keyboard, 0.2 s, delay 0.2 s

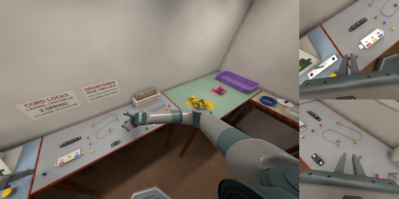R -197 676 450, -58 75 33, 46 -4 89, 26. L -653 658 135, 0 89 45, 100 -1 2, 9. Base. Camera 732, 0 67 74, 100 0 0

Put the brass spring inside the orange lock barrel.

R> d3 f2 s5 k2 q3 l6 L> x1
